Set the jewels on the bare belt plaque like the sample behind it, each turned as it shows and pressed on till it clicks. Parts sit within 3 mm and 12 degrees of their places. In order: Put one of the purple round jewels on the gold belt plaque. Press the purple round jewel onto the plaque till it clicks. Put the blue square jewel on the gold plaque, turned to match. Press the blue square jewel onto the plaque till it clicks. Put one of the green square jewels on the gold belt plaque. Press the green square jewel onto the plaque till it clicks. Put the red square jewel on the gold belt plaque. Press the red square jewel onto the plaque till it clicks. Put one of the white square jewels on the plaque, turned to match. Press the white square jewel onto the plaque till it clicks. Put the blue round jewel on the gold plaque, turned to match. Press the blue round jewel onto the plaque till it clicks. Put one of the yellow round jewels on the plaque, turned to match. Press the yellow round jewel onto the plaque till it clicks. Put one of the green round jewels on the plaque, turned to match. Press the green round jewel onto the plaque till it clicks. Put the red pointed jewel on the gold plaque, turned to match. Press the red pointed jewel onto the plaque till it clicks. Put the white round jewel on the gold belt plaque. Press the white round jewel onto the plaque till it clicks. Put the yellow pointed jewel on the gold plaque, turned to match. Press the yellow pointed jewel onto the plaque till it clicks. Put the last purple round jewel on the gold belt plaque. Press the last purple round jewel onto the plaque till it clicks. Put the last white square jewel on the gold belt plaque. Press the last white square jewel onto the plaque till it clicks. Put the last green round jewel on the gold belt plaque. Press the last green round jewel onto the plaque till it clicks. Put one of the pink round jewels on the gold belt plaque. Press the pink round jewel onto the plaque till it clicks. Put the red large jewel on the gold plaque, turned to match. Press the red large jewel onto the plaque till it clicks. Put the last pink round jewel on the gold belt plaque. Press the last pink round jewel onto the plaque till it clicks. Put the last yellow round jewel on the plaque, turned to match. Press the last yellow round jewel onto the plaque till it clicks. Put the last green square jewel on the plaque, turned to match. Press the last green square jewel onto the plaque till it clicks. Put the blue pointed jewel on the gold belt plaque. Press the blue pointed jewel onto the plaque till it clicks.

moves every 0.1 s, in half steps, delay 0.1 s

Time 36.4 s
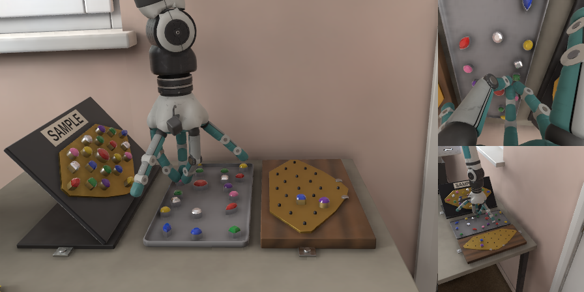C519 R480579441500600500439500579005t500490647i612463629m507508647r493508647l387463629e446421427

hold
R499500498
hold
hold
hold
R499510498
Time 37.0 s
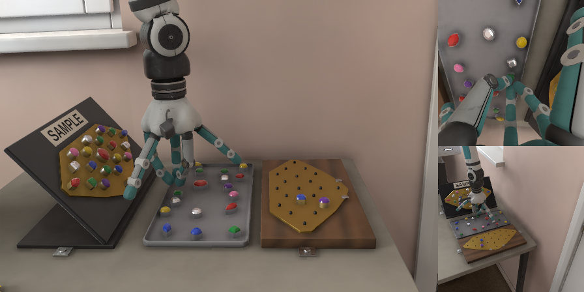C519 R479580441500600500439500579005t500490647i612463629m507508647r493508647l387463629e446422428

R499522498
R497522497
R500516497
R506508498
R510504496
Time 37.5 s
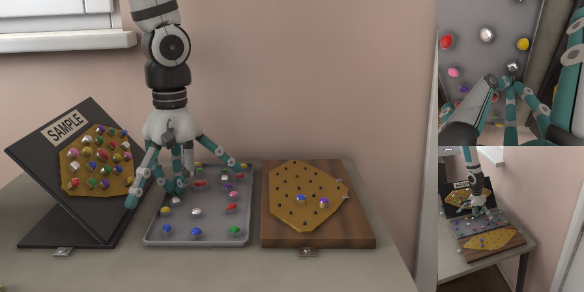C519 R479585441500600500439500579005t500490647i612463629m507508647r493508647l387463629e448425429

R513502497m498500500
R511498498500498500500t500498500m499501500r500501499
R506482498500492500500t500493500m501505500r497505499
R500466497500486500500t500489500m504508499r495509499
R499470498500488500500r495508500
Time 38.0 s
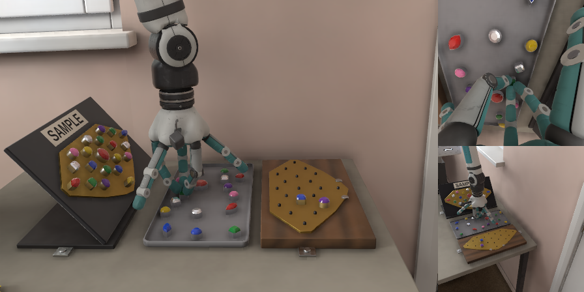C519 R482584441500600500437500578008t500488646i612463629m507510647r493509646l387463629e448425428

Rt500496500m504504500r497504501
Rm502502501
hold
R497500500
R496514498
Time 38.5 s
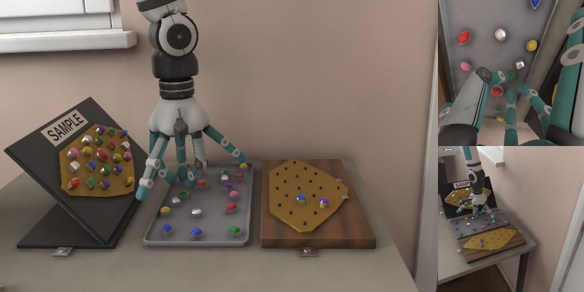C519 R482580441500600500433500574024t500480647i612463629m512516647r488516647l387463629e447423427

R497526497502502499500
R497528497
R497520497t500502500m499498500r501498500
R499512498t500505500m497496500r503496500
R499506498m497496500r503496500
